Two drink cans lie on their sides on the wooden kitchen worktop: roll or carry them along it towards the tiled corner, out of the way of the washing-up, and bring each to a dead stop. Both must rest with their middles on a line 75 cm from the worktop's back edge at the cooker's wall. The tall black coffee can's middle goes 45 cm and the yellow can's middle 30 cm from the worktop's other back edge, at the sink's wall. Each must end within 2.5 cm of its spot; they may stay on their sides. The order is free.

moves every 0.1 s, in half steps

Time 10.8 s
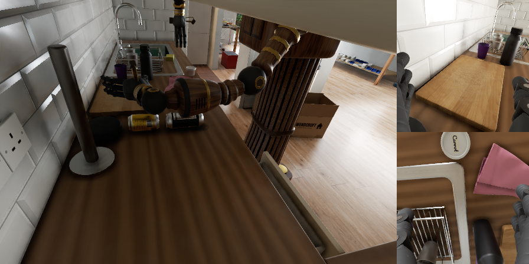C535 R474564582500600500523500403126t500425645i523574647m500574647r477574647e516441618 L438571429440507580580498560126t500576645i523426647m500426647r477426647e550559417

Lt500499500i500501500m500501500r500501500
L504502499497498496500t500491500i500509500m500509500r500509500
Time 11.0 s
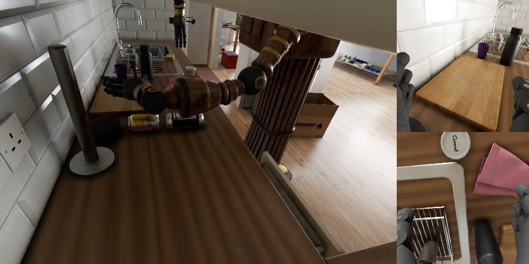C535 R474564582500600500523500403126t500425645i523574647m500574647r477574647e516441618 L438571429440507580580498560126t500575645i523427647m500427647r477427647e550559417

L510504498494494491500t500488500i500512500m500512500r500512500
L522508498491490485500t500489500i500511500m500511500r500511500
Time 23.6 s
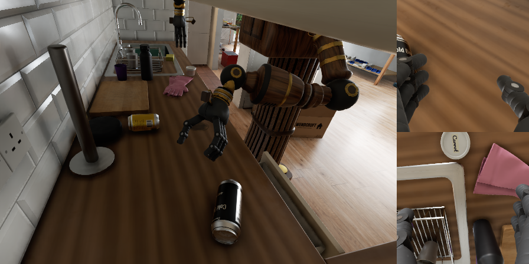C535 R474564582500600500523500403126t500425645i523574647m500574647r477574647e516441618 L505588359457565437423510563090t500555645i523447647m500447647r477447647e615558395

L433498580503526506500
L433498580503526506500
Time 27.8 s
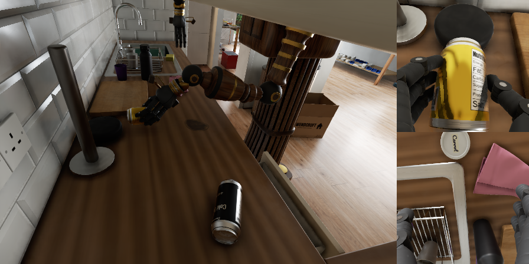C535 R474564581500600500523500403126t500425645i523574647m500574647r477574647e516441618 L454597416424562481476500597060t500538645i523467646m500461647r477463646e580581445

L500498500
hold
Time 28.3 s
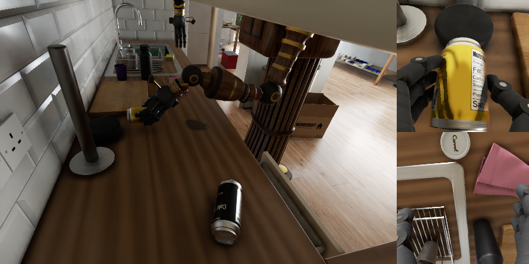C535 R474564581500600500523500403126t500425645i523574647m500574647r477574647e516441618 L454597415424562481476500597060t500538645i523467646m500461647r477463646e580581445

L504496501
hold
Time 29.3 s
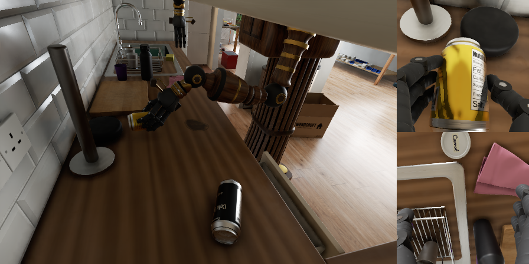C535 R474565582500600500523500403126t500425645i523574647m500574647r477574647e516441619 L459596402427563473465500594059t500538645i523467646m500461647r477463646e583580436

L539496401500474498500
L538500399500474498500
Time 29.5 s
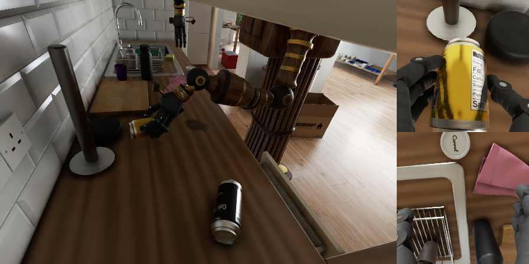C535 R474564581500600500523500403126t500425645i523574647m500574647r477574647e516441618 L463596391430563466456500590059t500538645i523467646m500461647r477463646e586578428

L537498402500474498500
L535498402500474498500
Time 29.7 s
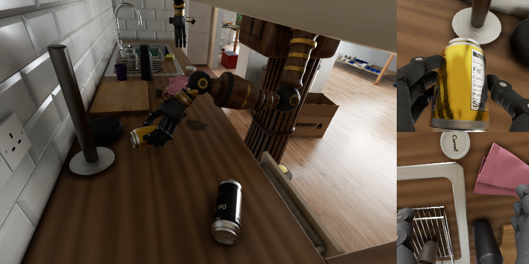C535 R474564581500600500523500403126t500425645i523574647m500574647r477574647e516441618 L467597379435564459448500585059t500538645i523467646m500461647r477463646e588576420

L535498402500474498500
L537498404498474500500
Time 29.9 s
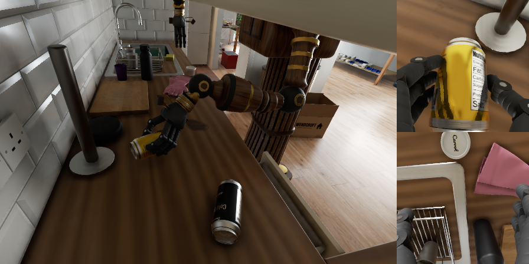C535 R474565582500600500523500403126t500425645i523574647m500574647r477574647e516441619 L471597369439564454440501580059t500538645i523467646m500461647r477463646e589573414

L539498403498474500500
L539498401498472500500
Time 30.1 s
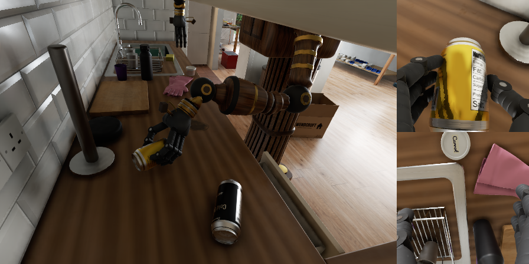C535 R474564582500600500523500403126t500425645i523574647m500574647r477574647e516440618 L475597358444564447432501573059t500538645i523467646m500461647r477463646e590570409

L536500400498472500500
L535500402498474500500
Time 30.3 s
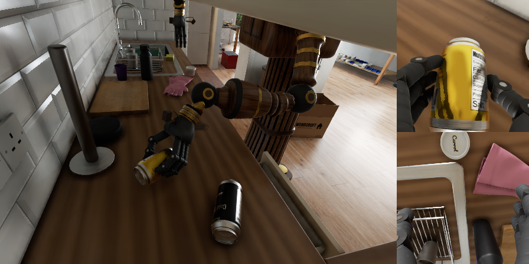C535 R474564581500600500523500403126t500425645i523574647m500574647r477574647e516440618 L479597346450564441425501566059t500538645i523467646m500461647r477463646e591567404

L535500402498474500500
L537508406498474502500
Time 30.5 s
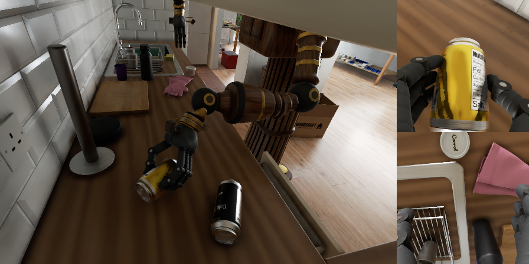C535 R474564581500600500523500403126t500425645i523574647m500574647r477574647e516440618 L483598335456563436418501558059t500538645i523467646m500461647r477463646e590564400

L534520410498476502500
L527528428498480500500
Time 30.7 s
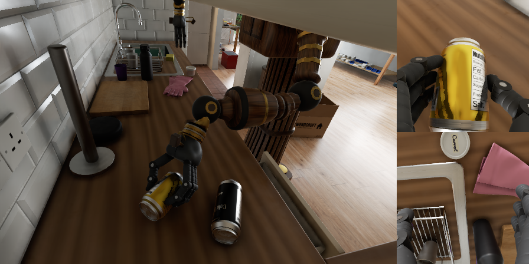C535 R474564581500600500523500403126t500425645i523574647m500574647r477574647e516440618 L487600324461562432413500550059t500538645i523467646m500461647r477463646e589562398

L517532448498484500500
L511528470498490500500
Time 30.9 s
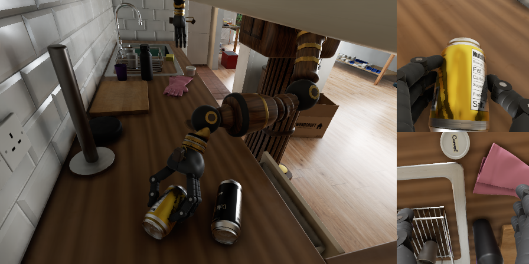C535 R474564581500600500523500403126t500425645i523574647m500574647r477574647e516441618 L489604318465562430410500544059t500538645i523467646m500461647r477463646e586561397

L507518484500496500500t500483497i500506499m500513499r500511499
L503506495500498500500t500494500i500502500m500504500r500504500
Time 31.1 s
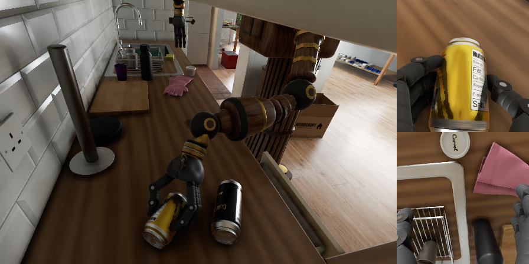C535 R474565581500600500523500403126t500425645i523574647m500574647r477574647e516441618 L490606315467562429410500543060t500538645i523467646m500461647r477463646e585561398

L506498501t500501500i500499500m500499500r500499500
L505500503t500502500i500498500m500498500r500498500
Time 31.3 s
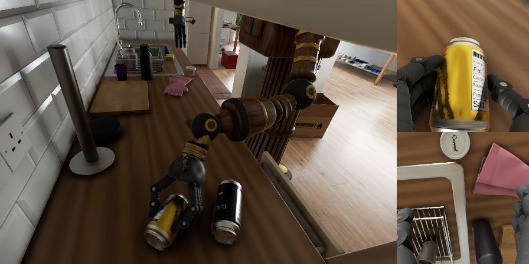C535 R474564581500600500523500403126t500425645i523574647m500574647r477574647e516441618 L491606315467562429409500542062t500539645i523467646m500460647r477463647e585561398

L498500502t500503500i500496500m500496500r500496500
L494500503t500503500i500495500m500496500r500496500
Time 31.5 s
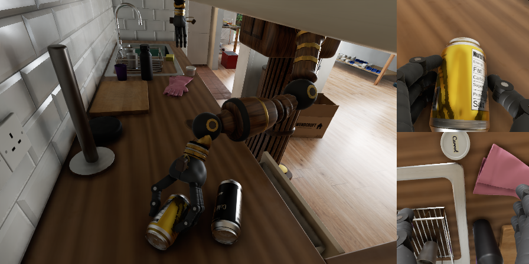C535 R474564581500600500523500403126t500425645i523574647m500574647r477574647e516441619 L491606315467562429409500542065t500541645i523465646m500458647r477461647e585561398

Lt500509500i500488500m500491500r500491500
Lt500508500r500493500
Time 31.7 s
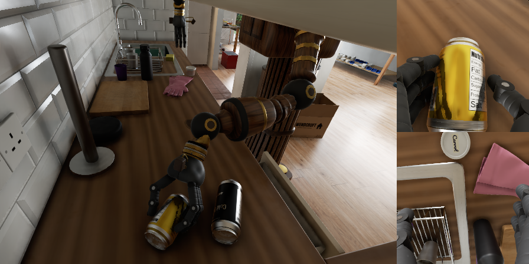C535 R474565582500600500523500403126t500425645i523574647m500574647r477574647e516441619 L490606316467562429409500542070t500543645i523461646m500455647r477458647e584561398

Lt500506500m500496500r500495500
Lm500501500
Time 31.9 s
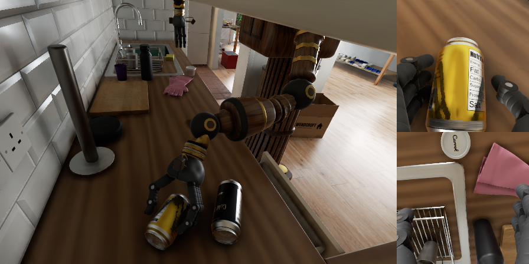C535 R474564582500600500523500403126t500425645i523574647m500574647r477574647e516441619 L490606316467562429409500542080t500548645i523455646m500451647r477453647e584561398

L502500500
R502498500 L504498499
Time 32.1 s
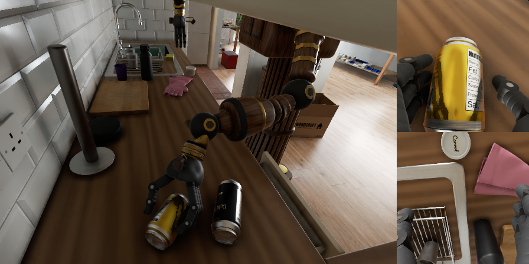C535 R474564582500600500523500403126t500425645i523574647m500574647r477574647e516441619 L489607316467562429410500543079t500548645i523454646m500452647r477453647e584561398

hold
R500500498
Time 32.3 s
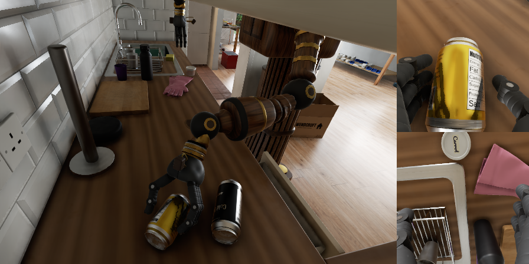C535 R475564582500600500523500403126t500425645i523574647m500574647r477574647e516441619 L490606316467562429409500543079t500548645i523454646m500452647r477453647e584561398

hold
hold
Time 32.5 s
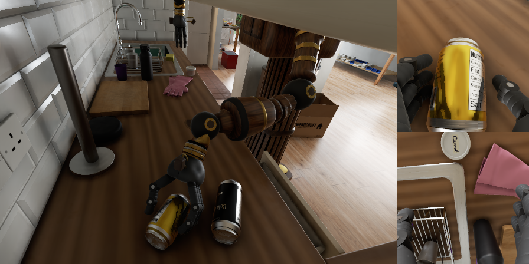C535 R474564582500600500523500403126t500425645i523574647m500574647r477574647e516441618 L490606316467562429409500542079t500548645i523454646m500452647r477453647e584561398

R500498500 L502500500
hold
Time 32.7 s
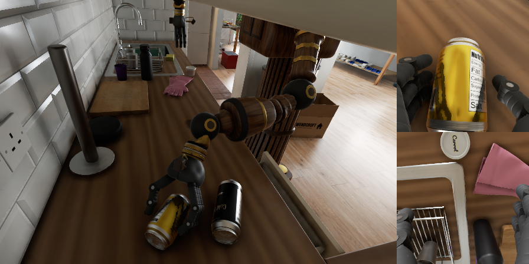C535 R474564581500600500523500403126t500425645i523574647m500574647r477574647e516440618 L490607315467562429409500542079t500549645i523454646m500453647r477453647e585561398

L503490507t500508500i500491501m500492500r500492500
L507474515500502500500t500511500i500488501m500489500r500489500
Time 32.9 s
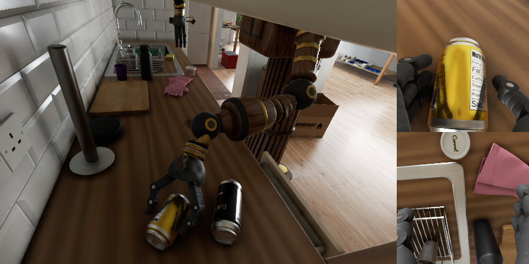C535 R474564581500600500523500403126t500425645i523574647m500574647r477574647e516440618 L490606316467562429409500542080t500549645i523452647m500452647r477452647e585561398

L515456526500502498500i500490500
L523436534500502498500m500495499
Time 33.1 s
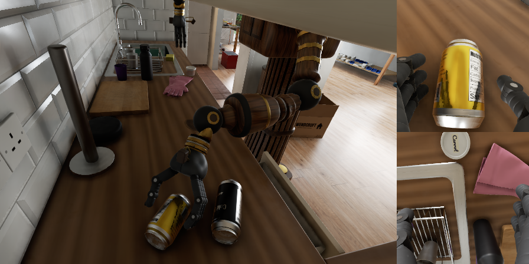C535 R474564581500600500523500403126t500425645i523574647m500574647r477574647e516441618 L492601319467562429410501543095t500557645i523444647m500444647r477444647e589561396

L527430548
L533432559
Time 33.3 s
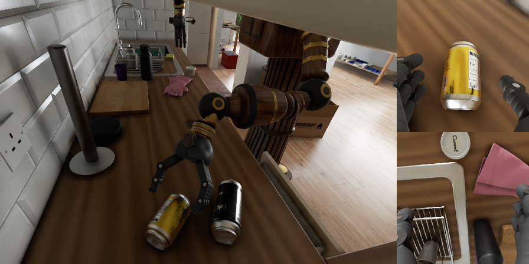C535 R474564582500600500523500403126t500425645i523574647m500574647r477574647e516441618 L495593324466562429410501544098t500558645i523442647m500442647r477443647e595559394

L538442564500498502500
L542454563
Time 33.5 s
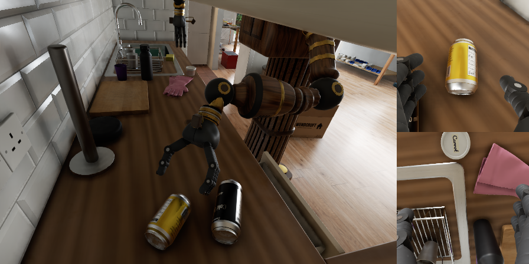C535 R474564582500600500523500403126t500425645i523574647m500574647r477574647e516441618 L499587331466562429410501543099t500559645i523442647m500442646r477443647e602556391

L542468553
R502498500 L531480537
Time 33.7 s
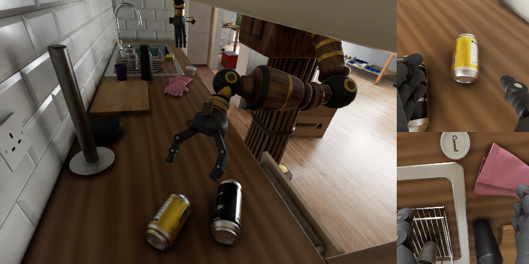C535 R474564581500600500523500403126t500425645i523574647m500574647r477574647e516441618 L504583337466562429410500543099t500559645i523442647m500442646r477443647e609553389

R500500500 L514490520
L501498506500498500500
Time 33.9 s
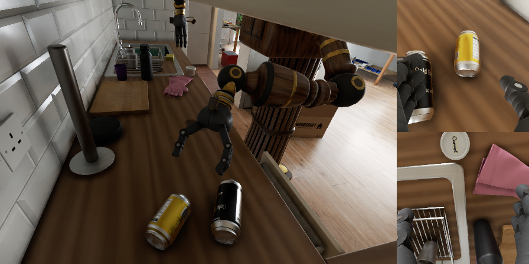C535 R475564581500600500523500403126t500425645i523574647m500574647r477574647e516441618 L506582340466562429410500543100t500559645i523442647m500442646r477443647e611551388

L496500501
R498500502
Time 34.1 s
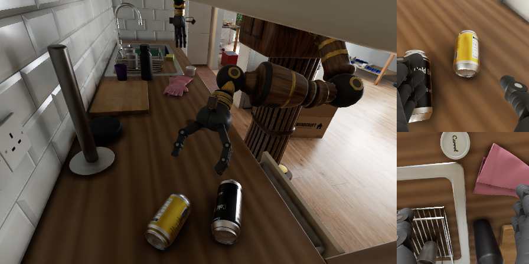C535 R474565581500600500523500403126t500425645i523574647m500574647r477574647e516441618 L505582340467562429409500542100t500559645i523442647m500442646r477443647e610552388

R502498502
hold
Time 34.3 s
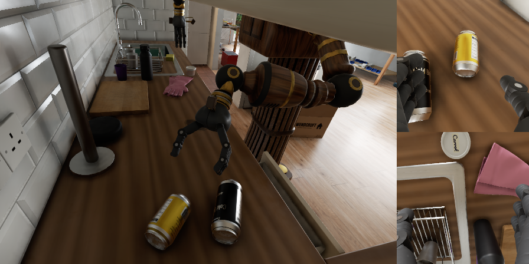C535 R474565582500600500523500403126t500425645i523574647m500574647r477574647e516441619 L505582340467562429409500542100t500559645i523442647m500442646r477443647e610552388

R502498498
hold
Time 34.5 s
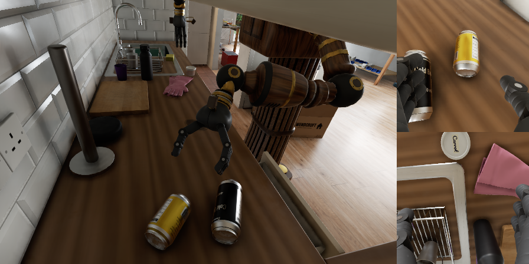C535 R474564582500600500523500403126t500425645i523574647m500574647r477574647e516441618 L506582340467562429409500542100t500559645i523442647m500442646r477443647e610552388

hold
hold
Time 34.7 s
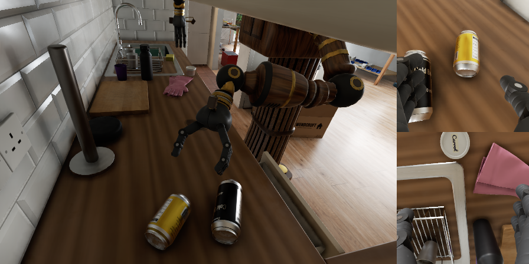C535 R474564581500600500523500403126t500425645i523574647m500574647r477574647e516441618 L505582340467562429409500542100t500559645i523442647m500442646r477443647e610552388

hold
hold
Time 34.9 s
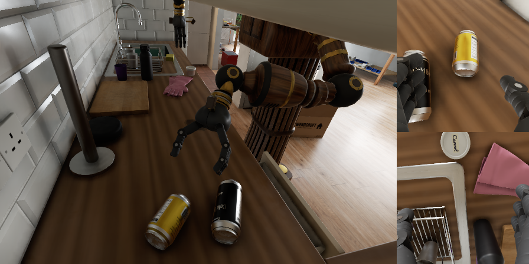C535 R474564582500600500523500403126t500425645i523574647m500574647r477574647e516441618 L505582340467562429409500542100t500559645i523442647m500442646r477443647e610552388

R502498502 L502498500
R500500498 L502500498
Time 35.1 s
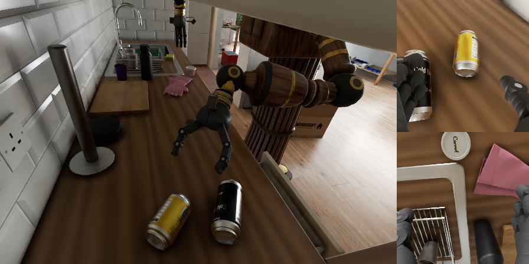C535 R475564582500600500523500403126t500425645i523574647m500574647r477574647e516441619 L506582340467562429409500542100t500559645i523442647m500442646r477443647e610552388

hold
hold
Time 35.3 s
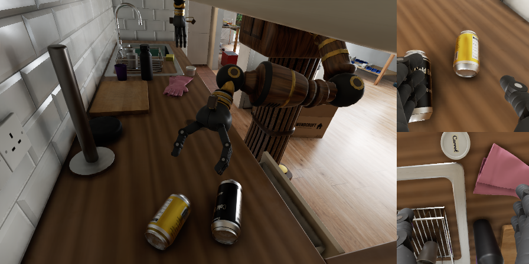C535 R474564581500600500523500403126t500425645i523574647m500574647r477574647e516440618 L506582340467562429409500542100t500559645i523442647m500442646r477443647e610551388

hold
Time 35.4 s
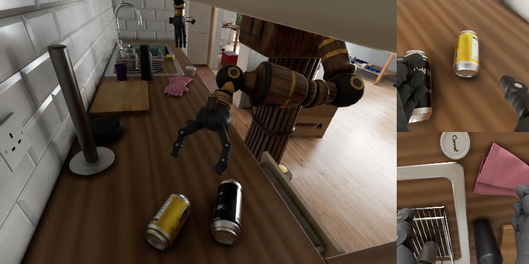C535 R474565581500600500523500403126t500425645i523574647m500574647r477574647e516440618 L505582339467562429409500542100t500559645i523442647m500442646r477443647e610551388

hold
hold
R500500502
hold
hold
hold
hold
hold
hold
hold
L502498502
R502498500
R500500500
R498500502
L498500500
hold
hold
hold
R500500498 L504500497
R500500498
hold
hold
hold
hold
hold
L502498502
L502500500
L502500498
R500500500
hold
hold
hold
hold
L498500502
hold
hold
L500498500
L504498499
R502498500 L502498500
R500498500 L498500500
R498500502 L494502501
L496500501
hold
hold
hold
hold
hold
R502500500
L506498501
L502500500
L500500498
hold
R500498500
hold
hold
R502500502
hold
hold
hold
hold
hold
hold
R502498502 L502498500
L498500500
L496500501
L496500501
hold
hold
hold
hold
R502500502
R502498500
L502498500
L502500500
L502500498
hold
hold
R502500502
hold
L498500502
L498500500
hold
hold
hold
hold
hold
L502498502
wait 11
R502498500
L504498499
R500500498
L500500498
hold
hold
hold
hold
L498500502
hold
hold
hold
hold
L504498499
L504498499
hold
hold
hold
L494500501
hold
hold
hold
hold
R500500498 L504500499
hold
hold
R502498502 L502498500
R500498498 L502500500
hold
hold
hold
L502498500
hold
L498498502
hold
hold
hold
hold
hold
L504498499
R502498502 L504498499
done
